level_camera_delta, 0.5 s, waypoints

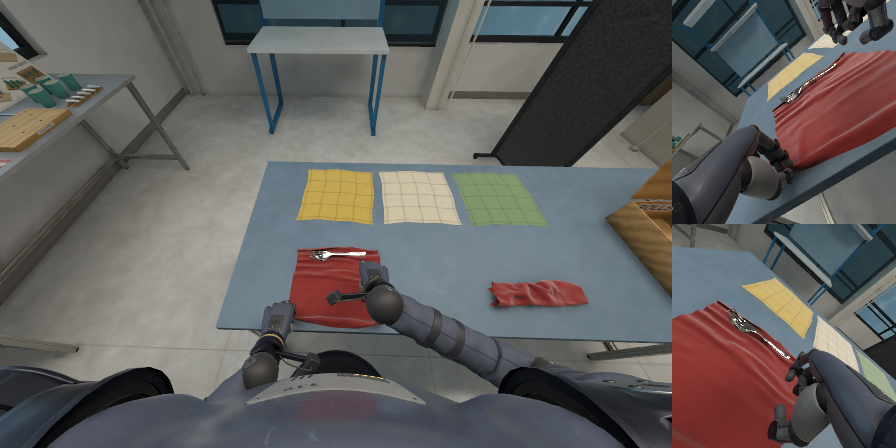R 81 644 242, -1 100 4, 2 -4 100, 21, tips 17 22 107, 17 72 108, 6 43 74, -10 40 66, -22 39 59. L -132 697 161, 0 98 21, -2 21 -98, 0, tips 15 -43 122, 21 -56 125, 4 -55 124, -13 -52 122, -28 -54 109. Base. Head 0 54. Camera 716, 0 81 58, 100 0 0

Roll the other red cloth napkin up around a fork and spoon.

R531512446500500500502t499499500i500501500m500500500r500500500l500500500 L500500500t500494498i500506498m500502499r500500500l500500500 B500500500 E500500
